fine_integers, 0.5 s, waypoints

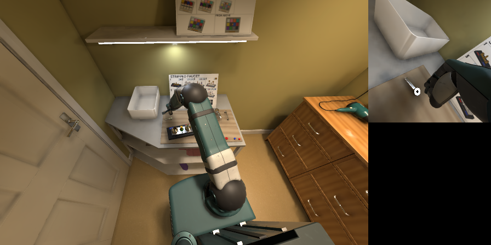R 710 125 68, 0 0 -100, 99 17 0, 0, tips 21 44 85, 17 53 126, 6 43 77. Base. Head -12 52. Camera 14 157 821, 61 -13 -78, -21 -98 0
70985,12460,6753,20229,24026,-69,0,2114,4431,8491,1677,5292,12607,582,4328,7742,0,0,0,-2110,9003

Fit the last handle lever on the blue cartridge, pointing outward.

70960,12474,6730,20224,24041,-55,9587,1534,-1219,12294,2389,10592,12366,602,10588,12483,2,0,0,-2110,9003
